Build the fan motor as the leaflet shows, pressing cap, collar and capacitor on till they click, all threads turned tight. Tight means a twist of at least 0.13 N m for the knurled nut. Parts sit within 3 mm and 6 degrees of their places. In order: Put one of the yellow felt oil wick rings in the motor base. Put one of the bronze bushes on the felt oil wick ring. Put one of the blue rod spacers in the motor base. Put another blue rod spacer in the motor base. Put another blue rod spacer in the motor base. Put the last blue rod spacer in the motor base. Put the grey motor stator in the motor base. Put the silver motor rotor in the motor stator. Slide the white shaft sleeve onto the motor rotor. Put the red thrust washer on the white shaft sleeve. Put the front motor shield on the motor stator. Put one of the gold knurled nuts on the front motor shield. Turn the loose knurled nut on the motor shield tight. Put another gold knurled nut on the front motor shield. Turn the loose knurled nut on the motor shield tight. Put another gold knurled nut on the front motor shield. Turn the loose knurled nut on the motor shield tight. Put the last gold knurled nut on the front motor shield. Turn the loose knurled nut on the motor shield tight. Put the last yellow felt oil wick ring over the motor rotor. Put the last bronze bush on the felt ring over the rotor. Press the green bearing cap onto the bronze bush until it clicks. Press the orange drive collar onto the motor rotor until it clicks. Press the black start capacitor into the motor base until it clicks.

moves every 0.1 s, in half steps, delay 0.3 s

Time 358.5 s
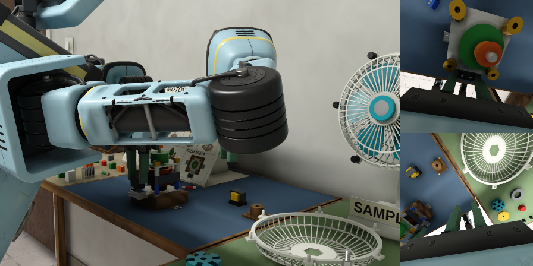C510 R515553477500600500538500407025e517518403 L462577522500600500567500425037e420516586

hold
R500500500
hold
L500506500
L500514500
L500524500
L500530500501498502500
L500534500
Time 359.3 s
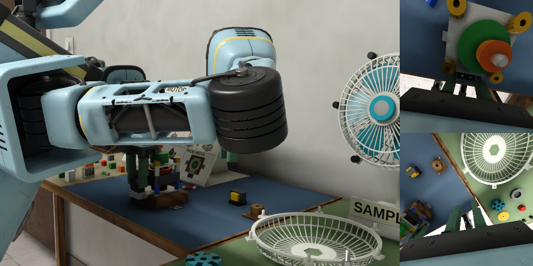C510 R515553477500600500538500407025e517518403 L462579522500600500567500425037e420517586

L500530500
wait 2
L498520501
L498510501
L500502500
L500496500
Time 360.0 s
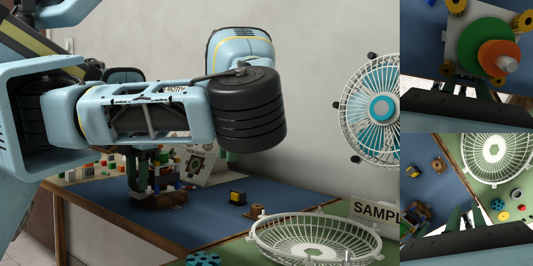C510 R515553477500600500538500407025e517518403 L462581522500600500567500426037e420518585

L500494500
hold
hold
L500494500500500500510
L500494500500500500508
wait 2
